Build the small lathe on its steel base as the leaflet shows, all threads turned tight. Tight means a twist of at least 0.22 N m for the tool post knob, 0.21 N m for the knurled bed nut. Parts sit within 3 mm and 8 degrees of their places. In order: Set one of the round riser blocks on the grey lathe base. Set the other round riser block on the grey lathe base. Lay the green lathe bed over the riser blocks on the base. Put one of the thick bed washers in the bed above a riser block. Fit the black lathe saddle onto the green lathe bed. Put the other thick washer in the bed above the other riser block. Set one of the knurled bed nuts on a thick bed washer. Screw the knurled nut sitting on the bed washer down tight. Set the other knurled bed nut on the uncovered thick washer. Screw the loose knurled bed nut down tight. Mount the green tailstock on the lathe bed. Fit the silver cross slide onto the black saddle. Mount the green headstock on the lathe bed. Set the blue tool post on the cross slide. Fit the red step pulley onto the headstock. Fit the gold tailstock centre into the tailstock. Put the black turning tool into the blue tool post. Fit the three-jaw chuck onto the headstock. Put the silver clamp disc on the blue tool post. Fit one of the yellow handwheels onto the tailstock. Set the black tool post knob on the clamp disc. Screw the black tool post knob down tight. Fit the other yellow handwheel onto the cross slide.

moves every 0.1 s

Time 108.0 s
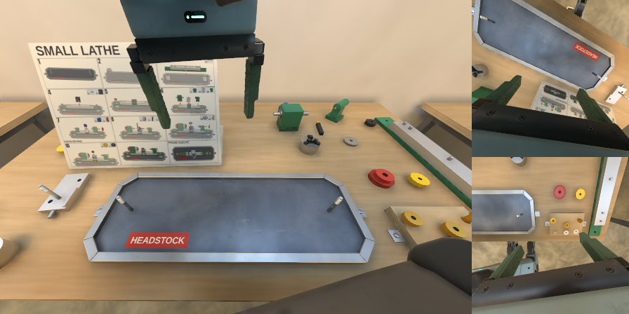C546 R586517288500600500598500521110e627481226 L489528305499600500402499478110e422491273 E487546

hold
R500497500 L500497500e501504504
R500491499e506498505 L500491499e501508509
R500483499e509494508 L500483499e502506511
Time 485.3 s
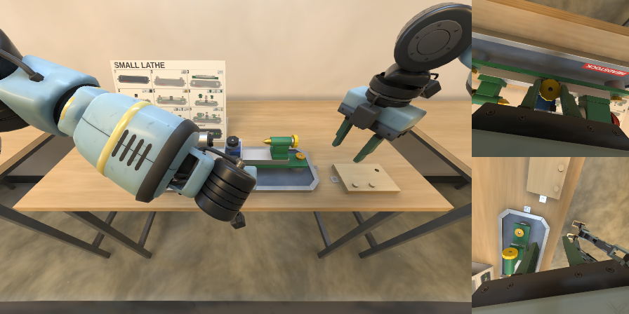C546 R566561321499600500545500411047e623507268 L497584325502571571400500503038e428509299 E500546

L500500508499500500500
L500500506
L500500503
hold
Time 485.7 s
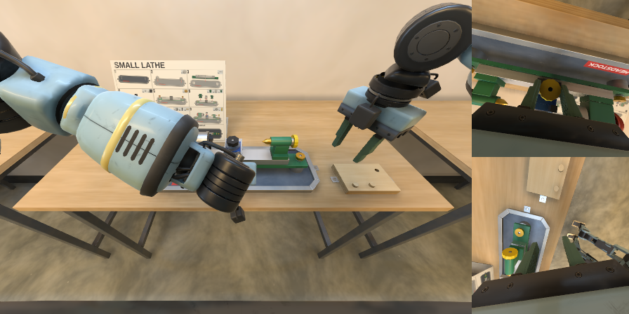C546 R566561321499600500545500411047e623507268 L497584327502571570400500503038e428510299 E500546

hold
L501500504500498500500
L502500507500497500500
L502500508500497500500
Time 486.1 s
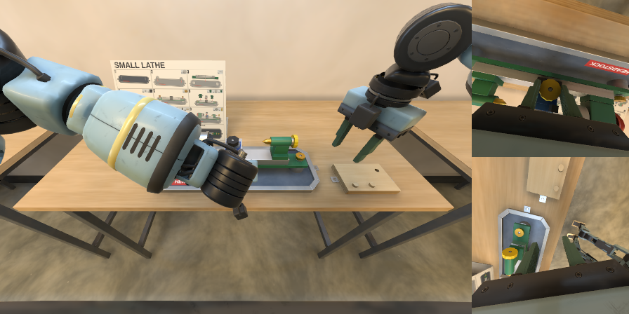C546 R566561321499600500545500411047e623507268 L497584329500571570400499501038e428510300 E500546

L501500507501499500500
hold
hold
hold
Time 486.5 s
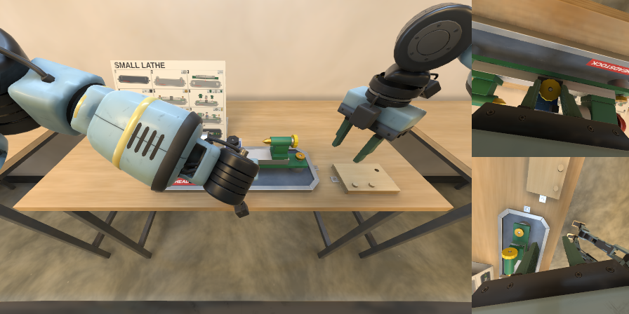C546 R566561321499600500545500411047e623507269 L497584330500571570400500500038e429511300 E500546

L500500503
hold
L500500501
L500500500500500500514
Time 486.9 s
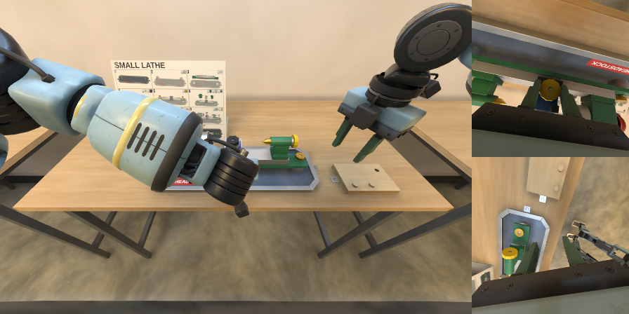C546 R566561321499600500545500411047e623507269 L497584330500571570400499500039e429511300 E500546

hold
hold
hold
L499497499
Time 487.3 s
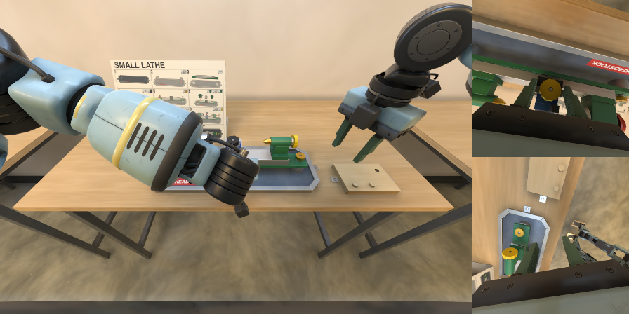C546 R566561321499600500545500411047e623507268 L497584330500571570400500500052e429511300 E500546

L499488496e498489496
L499477491e496482493
L496464485499500500500e490476489
L490457480496500500500e481473485
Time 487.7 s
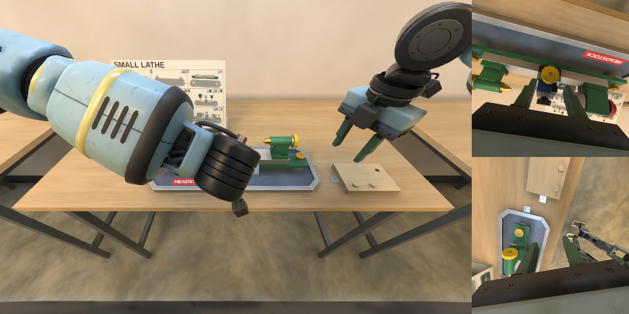C546 R566561321499600500545500411047e623507268 L496572325500572569400500500052e426504297 E500546

L478460477492500500500e467476482
L466470476488500500500e455483480
L456479476484500500500e446492478
L451486476482500500500e443500475
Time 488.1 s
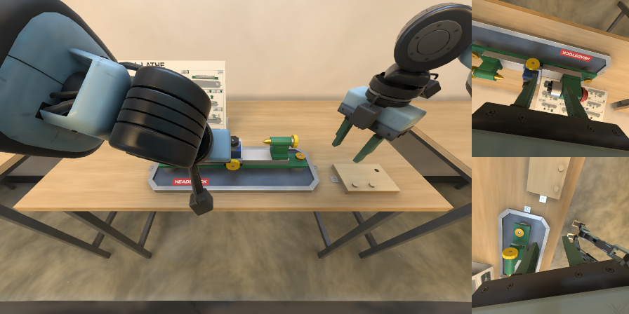C546 R566561321499600500545500411047e623507268 L483561317500582557400500500052e409497289 E500546

L450490476481500500500e444506473
L451491477481500500500e449510472
L454492479482500500500
L460494481484500500500e464518479
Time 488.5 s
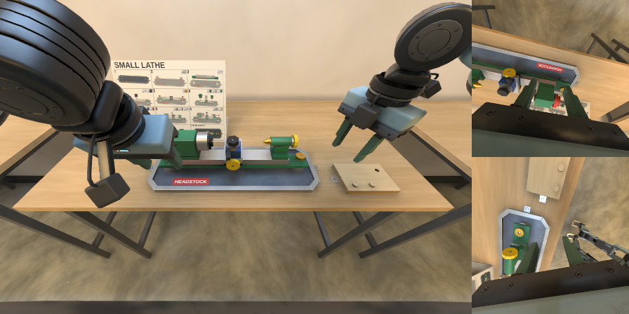C546 R566561321499600500545500411047e623507268 L461556306501595531400501500052e387500277 E500546

L472496487489500500500e477518488
L483498492493500501500e487513495
L493499497
hold
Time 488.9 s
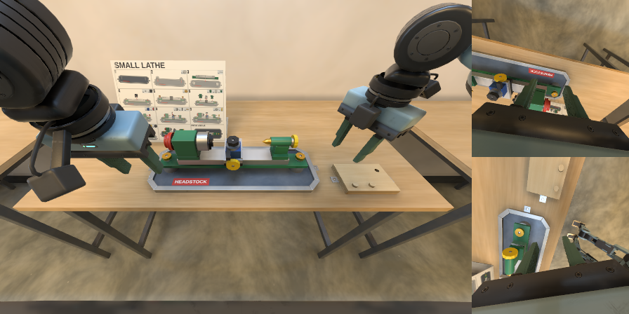C546 R566561321499600500545500411047e623507268 L455555303500597523400500501052e379506273 E500546

hold
hold
hold
hold
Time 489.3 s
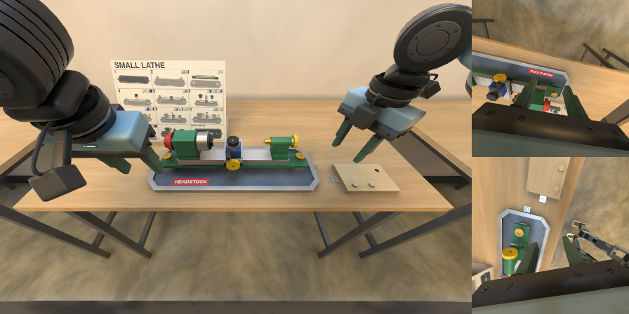C546 R566561321499600500545500411047e623507268 L455555303500597523400500501052e380506273 E500546

hold
hold
hold
hold
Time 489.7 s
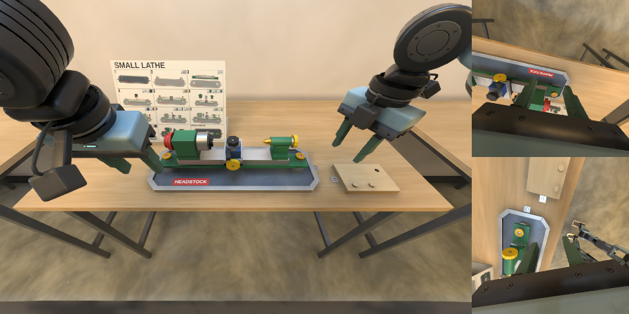C546 R566561321499600500545500411047e623507268 L455555303500597523400500501052e380506273 E500546

done
